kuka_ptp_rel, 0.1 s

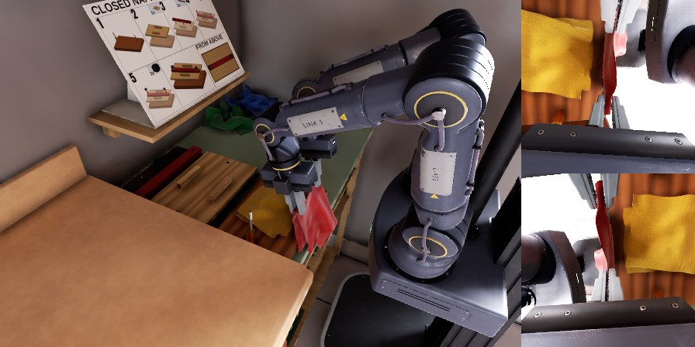R joints -75 52 -49 89 38 76 -70, 339 121 128, -25 17 -95, 97 -2 -26, 3. L joints -5 12 -4 110 -14 74 -81, 341 234 130, -26 -8 -96, -97 2 26, 11. Torso joints 437. Base. Camera 161 797 680, 35 -71 -61, -89 -45 1

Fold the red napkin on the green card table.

R: PTP_REL {A1 1.91, A2 0.77, A3 0.52, A4 -2.29, A5 -0.03, A6 1.71, A7 0.01}
R: GRIP(1.0)
L: PTP_REL {A1 0.36, A2 1.71, A3 0.01, A4 -2.41, A5 0.57, A6 1.21, A7 -0.69}
L: GRIP(6.0)
